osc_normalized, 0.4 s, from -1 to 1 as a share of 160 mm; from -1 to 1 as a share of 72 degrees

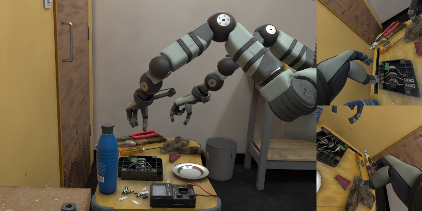R 501 156 159, 12 7 -99, 93 35 14, 23, tips 13 15 104, 13 63 105, 5 37 62, -9 33 55. L 525 355 180, -1 -11 -99, -98 21 -1, 42, tips 13 -12 104, 20 -66 106, 5 -67 105, -9 -34 56. Camera -260 1230 566, 61 -75 -26, -77 -63 3

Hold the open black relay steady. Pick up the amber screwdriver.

[0.057, 0.283, -0.203, 0.027, -0.059, 0.168, 0.54, -0.007, -0.032, 0.016, -0.006, 0.041, 0.011, 0.000, -0.003, 0.008, 0.000, 0.001, 0.008, 0.436, -0.248, -0.281, -0.046, 0.005, -0.089, 0.03, -0.002, 0.029, 0.002, 0.000, -0.012, 0.000, 0.000, -0.007, 0.001, 0.000, 0.000, 0.000]
